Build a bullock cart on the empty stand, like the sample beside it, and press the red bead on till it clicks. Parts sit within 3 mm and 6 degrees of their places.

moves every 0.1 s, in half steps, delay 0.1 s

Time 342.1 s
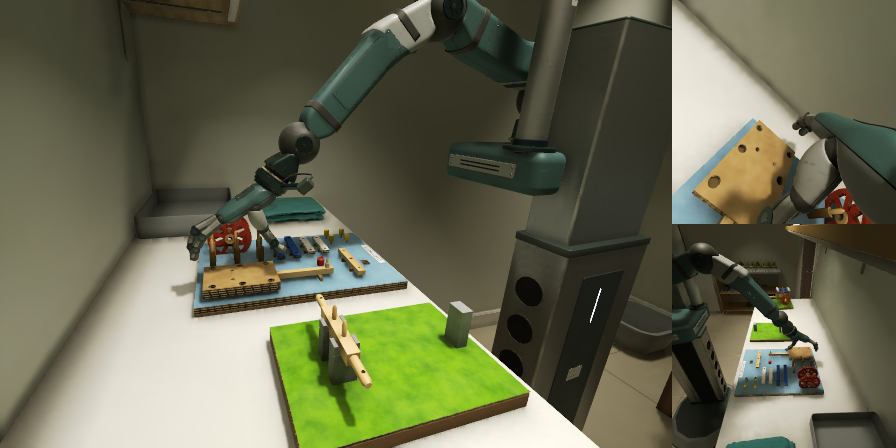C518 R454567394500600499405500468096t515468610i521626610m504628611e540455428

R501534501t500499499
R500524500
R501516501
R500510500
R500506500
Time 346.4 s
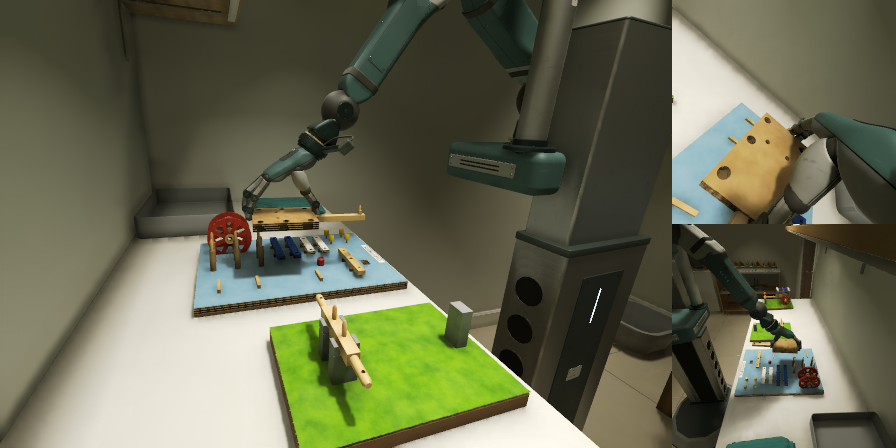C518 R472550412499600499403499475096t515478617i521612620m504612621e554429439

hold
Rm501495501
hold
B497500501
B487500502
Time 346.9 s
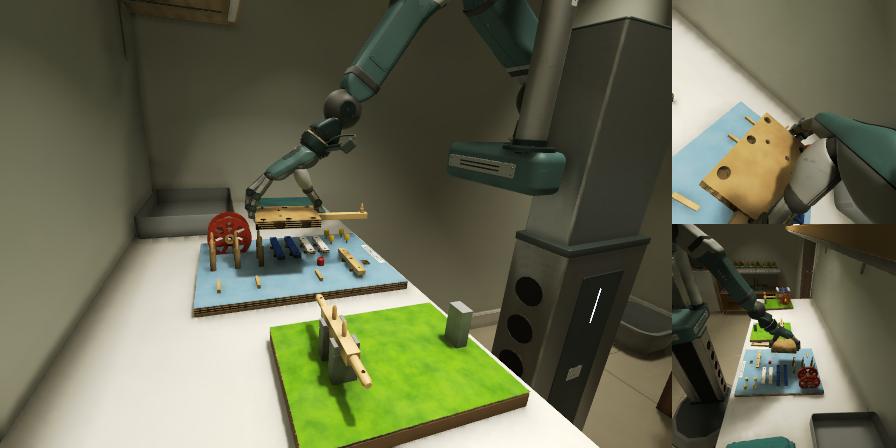C518 R472550413499600499403499476096t515478617i521612620m505612621e554429438

R501500499 B473500504
B459500507
B449500509
B441499510
B437499511
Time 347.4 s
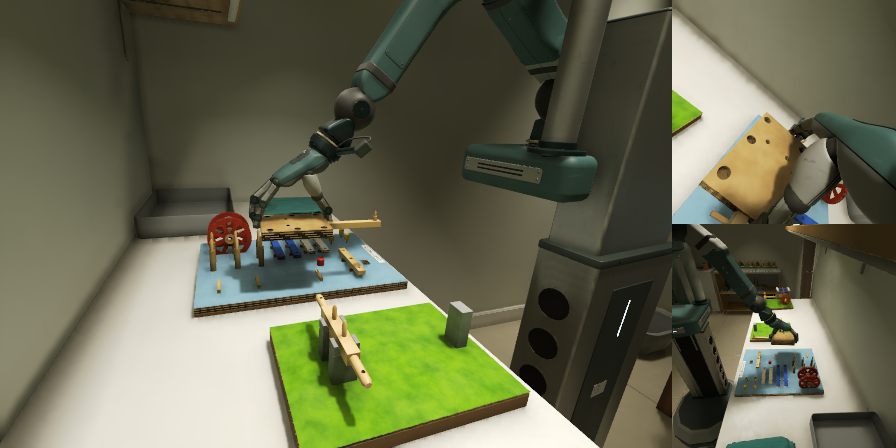C518 R480550392499600499404499474096t515478617i521612620m505611621e563429417

B437499510
B441500509
B447500508
B457500508
B470500507
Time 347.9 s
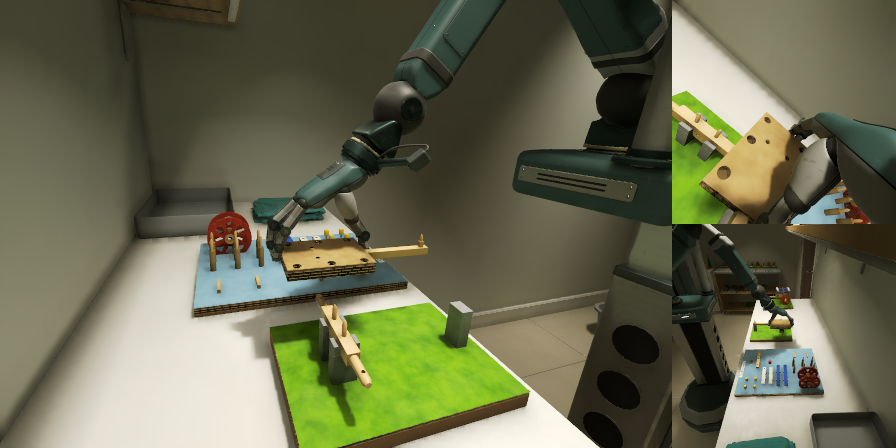C518 R494550359499600499405499470096t515478617i521612620m505611621e575429388

B485500503
hold
hold
hold
hold
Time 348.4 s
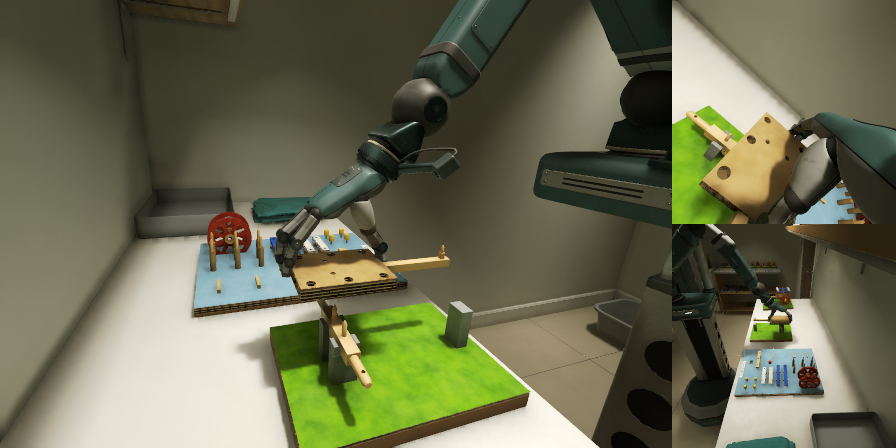C518 R497550353500600499405499469096t515478617i521612620m505611621e577429384

Ri500493503m500495502
hold
hold
hold
R503498494
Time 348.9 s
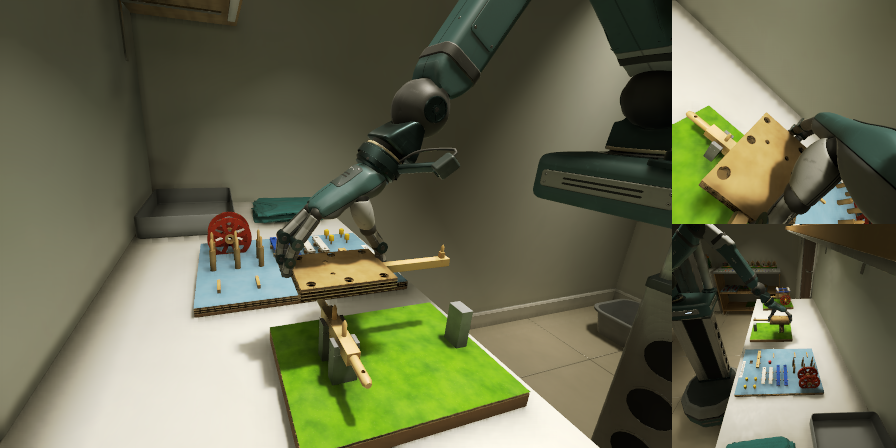C518 R497550353500600499405499469096t515478617i521612620m505611622e577429384

R506498486497500500500
R511496471496498501500
R514496462496498501500
R516500461494498500500
R514506462
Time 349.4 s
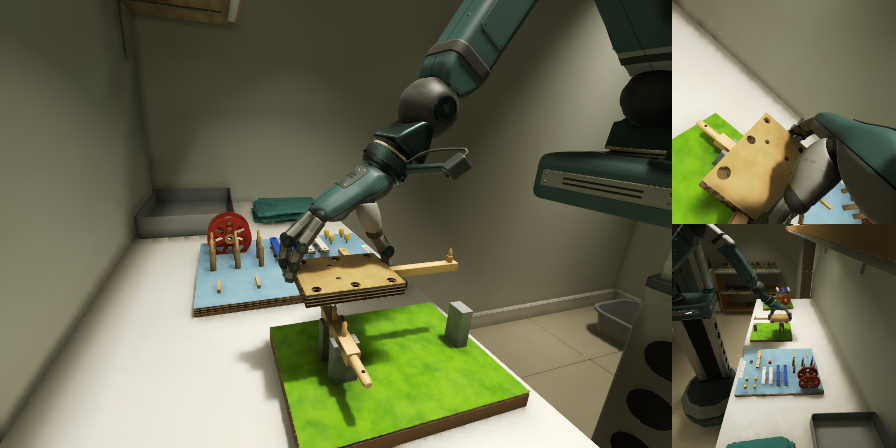C518 R499549347499600496405498468096t515478617i521612620m505611622e578429381

R510512475497498500500
R506516489
R503514497
R501508499
hold
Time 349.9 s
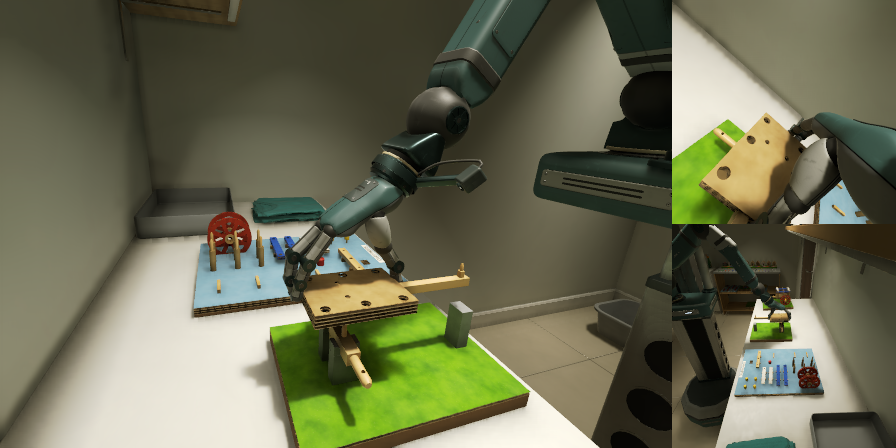C518 R501552343499600494405498468096t515478617i521612620m505611622e577431379

hold
R500500500
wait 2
R500502500
R499506501
R499512501500500497500
R500516500
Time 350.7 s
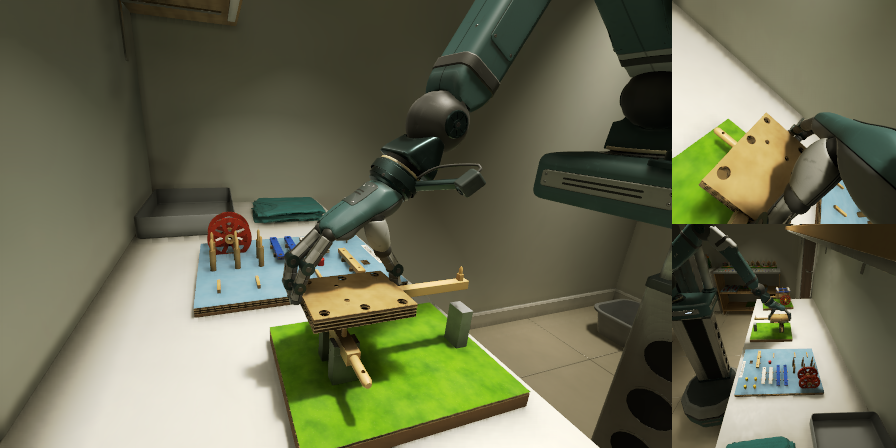C518 R501553343499600494405497468096t515478617i521612620m505611622e577432379

R500516500500500500500
R500514500
hold
hold
R500500500
